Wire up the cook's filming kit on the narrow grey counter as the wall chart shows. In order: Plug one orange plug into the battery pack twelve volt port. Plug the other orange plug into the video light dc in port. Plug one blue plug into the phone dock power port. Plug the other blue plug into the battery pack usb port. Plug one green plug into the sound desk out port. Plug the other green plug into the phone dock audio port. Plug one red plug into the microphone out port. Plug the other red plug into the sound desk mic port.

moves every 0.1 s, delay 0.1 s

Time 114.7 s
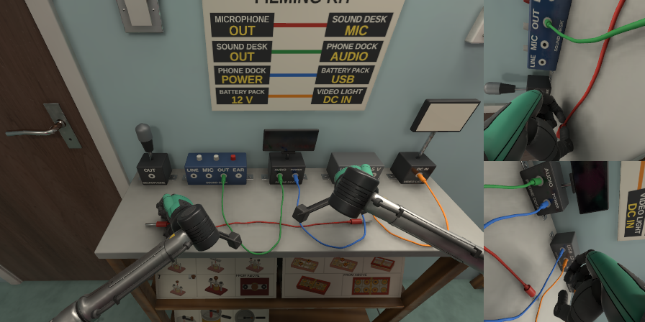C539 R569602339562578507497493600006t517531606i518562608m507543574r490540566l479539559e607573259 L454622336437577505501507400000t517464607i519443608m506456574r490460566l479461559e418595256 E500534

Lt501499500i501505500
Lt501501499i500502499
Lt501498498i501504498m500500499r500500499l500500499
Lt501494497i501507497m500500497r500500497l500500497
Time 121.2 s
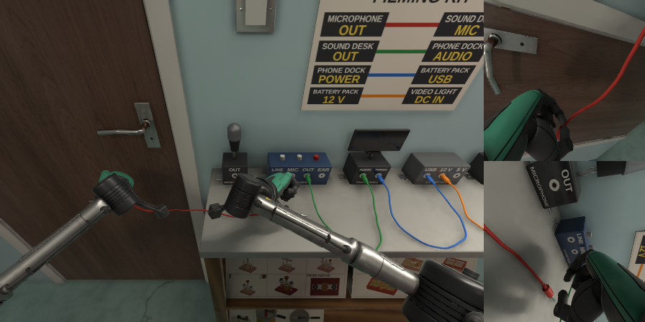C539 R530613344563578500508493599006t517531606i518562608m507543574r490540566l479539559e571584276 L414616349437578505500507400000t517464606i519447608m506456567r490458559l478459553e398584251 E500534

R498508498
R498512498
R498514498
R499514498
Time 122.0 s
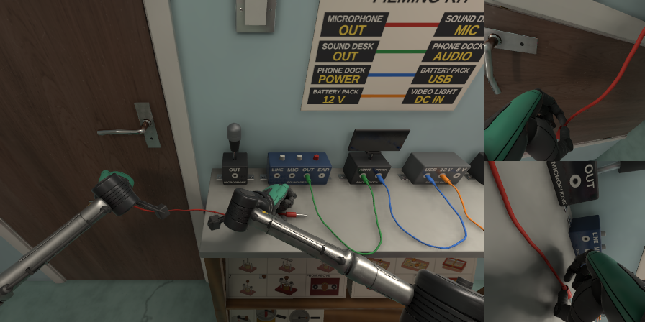C539 R529622343563578500508493599006t517531606i518562608m507543574r490540566l479539559e569587274 L414616349437578505500507400000t517464606i519447608m506456567r490458559l478459553e398584251 E500534

hold
R499501500t501502500i500498500
Rt501505500i501495500
R499501500i500495500
Ri500495500
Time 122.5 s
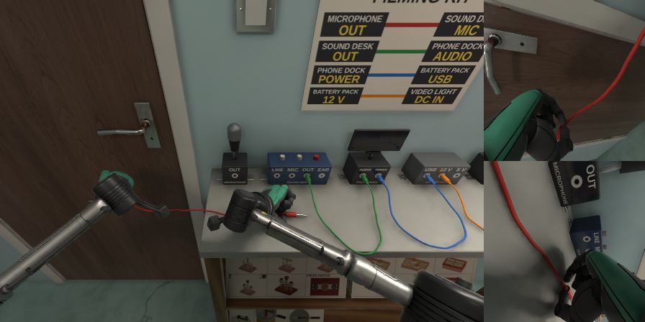C539 R528622343563578500508493599004t516533606i518560608m507543574r490540566l479539559e569587274 L414616349437577505500507400000t517464606i519447608m506456567r490458559l478459553e398584251 E500534

Ri501495500
Ri501495500
Rt500501501i500495500
Rt500498500i500499500
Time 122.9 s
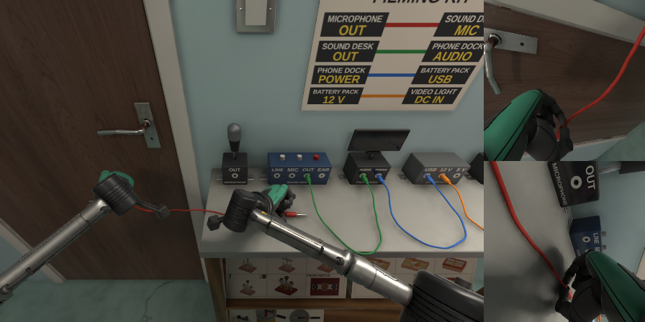C539 R528622343563578501508493599000t517537606i519555608m507543574r490540566l479539559e569587274 L414616349437578505500507400000t517464606i519447608m506456567r490458559l478459553e398584251 E500534

Rt500502499i500497499m500501499
Rt501504498i501495497m500500497r500500497l500500498
Rt501506497i501494496
Ri501494497m500500497r500500497l501500497
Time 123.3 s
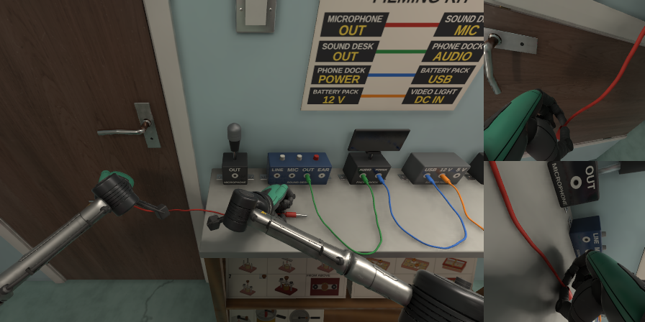C539 R528622343563578501508493599000t517537606i519554608m507544573r490540565l479539559e569587274 L414616349437578505500507400000t517464606i519447608m506456567r490458559l478459553e398584251 E500534

R500500499m500500497r500500497l501501497 L500499500
R501494498m500500497r500500497 L503496499500503500500
R501485498m500500497r500500497l500500498 L506490498500506500500
R501473498500496500500t501504499i501495498m500500497r500500497l500500498e509492506 L510482496499511499500
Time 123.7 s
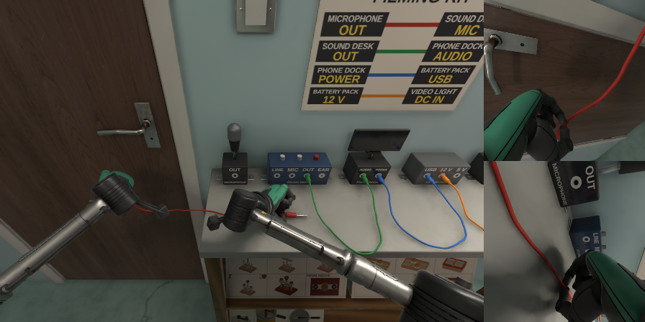C539 R528621343563578500508493599000t517537606i519554608m507543569r491540561l479540555e569587274 L415615349437578506499507400000t517464606i519447608m506456567r490458559l478459553e397584251 E500534

R502467498500492500500t501502499i501497498m500500497r500501498l500500498e515489506 L513476494499516499500
R503469498499488500500t501503499m500501498l500501499 L516473493499518499500
R502474499499484501500t500503499m500501500r499502500 L517471493499519499500
R502477499499482501500 L517471493499520499500t501495498i501504498m500500499
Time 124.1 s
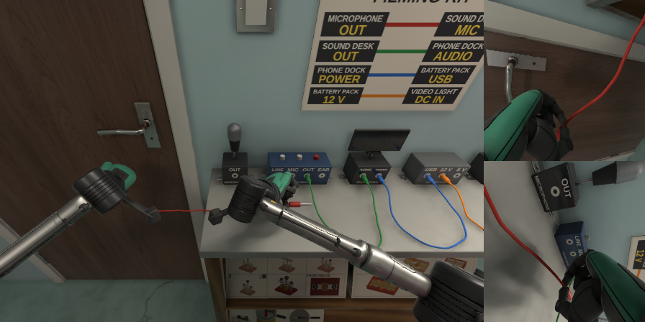C539 R529609342562578507497493600000t518536606i519554608m507544565r491541558l479540553e575583275 L420606348440578518478506403000t517464606i519447608m506456567r490458559l478459553e392579248 E500534

R502477498499481501500 L518472493499520499500i501505497r500500499l500500499
R502477498499481501500 L520474493499519499500t501494497i501506497m500499498r500499498l500499498
R502477498499481501500t500504498i500496498 L524475494499519499500t501493497m500499498
R503478497499481501500i500495498m500500499r500500499 L534478493498518498500i501507496m500499498r499499498
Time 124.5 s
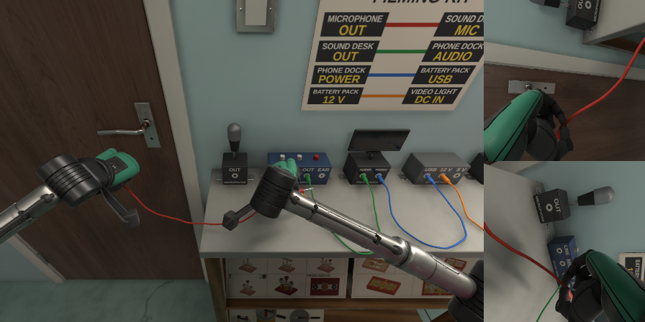C539 R529601342558579521473494596000t517537606i519554608m507544566r490542559l479540553e585579274 L427595345447579532454505411000t517464606i519447608m506456566r490458558l478459553e385572246 E500534

R504477496499482501500t501505498r500501499l500501499 L544480492498517498500m500500498
R507476493499482501500i501494497m500500498r500501498 L552485492499516499500i501506496
R509475491499481501500t501507497l500501498e531481488 L554490492499515499500t501494497i501505497m500500499l500500499
R513481488499481501500i502493496m500501498r500501498 L555493492499515499500t501496498i501504498m500500501l501500500
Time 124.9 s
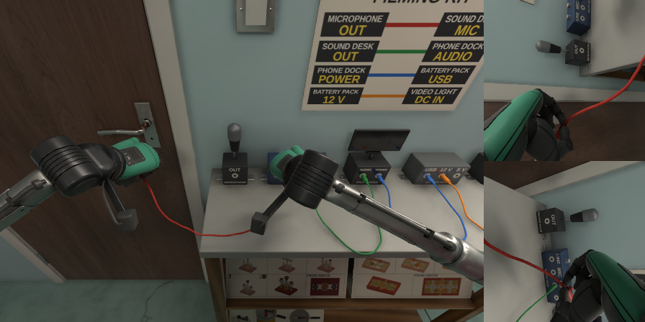C539 R531589341548580537445495583000t517537606i519553608m507544565r490542558l478541552e596574270 L446586342460580545430505428000t517464607i519447608m506455563r490457556l478458551e388572251 E500534

R515490488499482501500 L555492492499516499500m500500502r500501501l501501501
R512507496499482501500 L556492492499516499500m500501503r500501502l501501502
R507521507499481501500 L556493493499516499500r500501502
R504528514499481501500 L555496495499516499500r500500502
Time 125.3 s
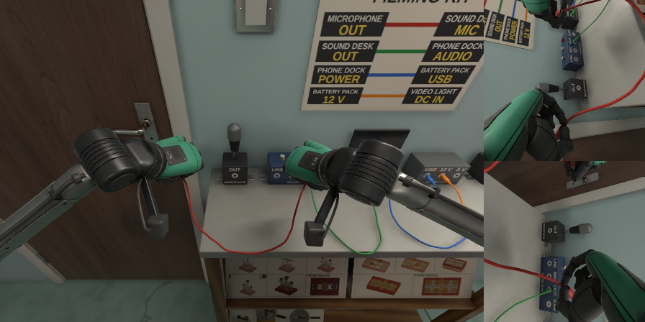C539 R535584337537580547426495567000t518537606i521553608m507545563r490543556l478542551e610567261 L468583339470581551417505444000t517464607i519447608m506455564r490458557l478459552e398577262 E500534

R503530516499481501500 L552501497499516498500m500500501
R502530515499481502500 L541517506499515498500t501495498
R503530515499481502500 L526534516500515498500i501505497m500499499r500500499
R502530515499481501500 L511546523500516498500t501494497i501506496m500499498r500499498l500499499
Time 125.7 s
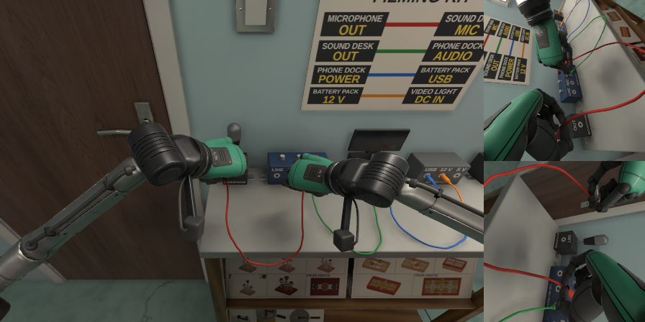C539 R536598344520581555409495541000t518537606i521553608m507545563r490543556l478542551e614565256 L493584339485582555406505467000t517464607i519447609m506456566r490458559l478459553e409579270 E500534

R502529516499481501500 L501550526499516498500t501493497l500499498
R502528515499482501500 L497551527499515499500i501507496m500500498r500499498
R503525514499484501500 L496547525500514499500t501493496
R502519511499487501500 L497535519500511498500
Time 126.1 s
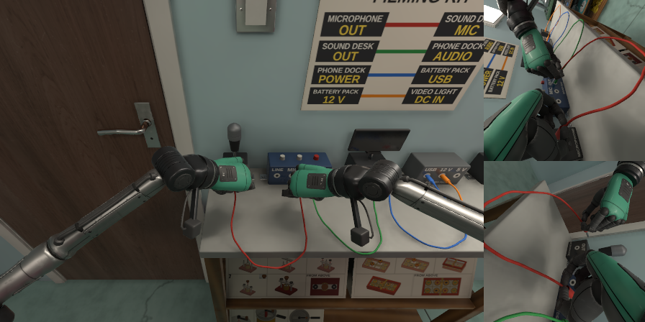C539 R536610350503582556401494514000t518537606i521553608m507545563r490543556l478542551e613564258 L497604349499583556401506489000t517464607i519447608m506455564r490457557l478458551e410581269 E500534

R501512506500491501500 L497522512500507498500
R500505502i499494497 L497510505
Rt501503499i499496498 L498503501t501494497i501506496r500500499
Rt500503499i499497498m500499502r500499501l501500501 Lt501496498i501504497
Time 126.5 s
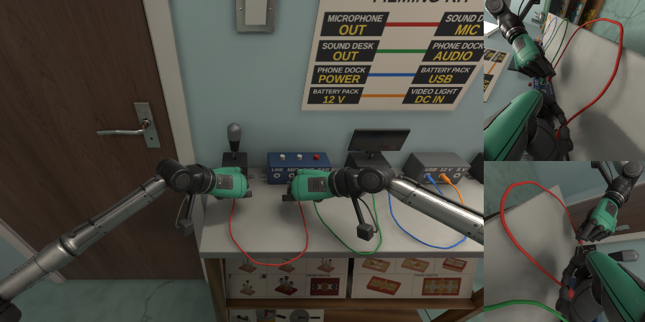C539 R536616353495583556400493501000t517537606i520553608m507545563r490543556l478542551e610566260 L497615354507583556400507501000t517464607i519447608m507455563r490457556l478458551e411581270 E500534

Rr500499502l501499502 Li501504498m500500501r500501501l501500501
Rm500499503 Lm500500502r500501502l501501502
R500500503i501496498r500499502l500499502 L500498502m500500503r500501503
R500500507 L500497504
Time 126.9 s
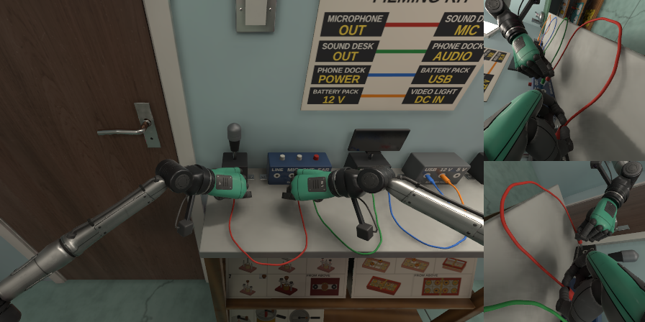C539 R536616353495583556400493501000t517537607i519553609m507544565r490542558l479541553e610566260 L496615355507583556400507501000t517464607i519447608m507455564r490458557l478459552e411581270 E500534

R500500508 L500496505
R501500508 L500496505
R500499507 L500497505
R500498505 L500499504
